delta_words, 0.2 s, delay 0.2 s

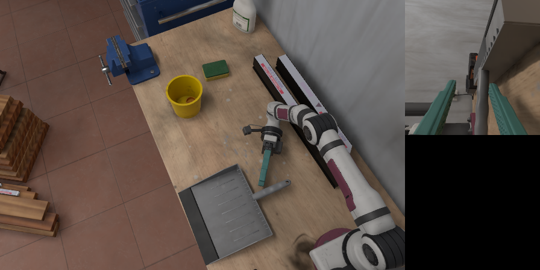R 134 961 315, -26 8 -96, 6 100 6, 50. Camera 1907, -5 89 44, 100 5 0

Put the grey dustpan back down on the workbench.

R left 1 up 52 away 13 tipaway 0
